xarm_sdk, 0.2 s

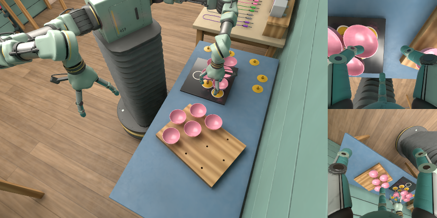R 438 -330 385, 0 0 -100, -57 82 0, 142, tips 0 -82 147, 71 41 147, -71 41 147. L 533 217 136, 0 1 -100, 88 -47 -1, 94, tips 0 55 146, 47 -28 147, -47 -28 147. Base. Camera 967 -319 952, -48 25 -84, 56 83 -8
right.set_servo_cartesian([438.0, -330.1, 385.0, 180.0, 0.1, -145.1])
right.set_gripper_position(850)
right.move_thumb(0.0, -81.8, 146.7)
right.move_index(70.7, 40.8, 146.7)
right.move_middle(-70.7, 40.8, 146.7)
left.set_servo_cartesian([532.9, 217.3, 136.0, -179.7, -0.2, 62.0])
left.set_gripper_position(561)
left.move_thumb(0.0, 54.9, 146.5)
left.move_index(47.5, -27.6, 146.6)
left.move_middle(-47.4, -27.5, 146.6)
base.move(0.0, 0.0, 0.0)

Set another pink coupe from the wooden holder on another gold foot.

right.set_servo_cartesian([437.9, -330.1, 385.0, 180.0, 0.0, -145.1])
left.set_servo_cartesian([558.0, 153.8, 132.7, -180.1, -0.3, 63.0])
left.set_gripper_position(564)
left.move_thumb(0.0, 54.3, 146.5)
left.move_index(47.2, -27.6, 146.6)
left.move_middle(-47.1, -27.5, 146.6)
base.move(-0.1, 0.1, 0.0)
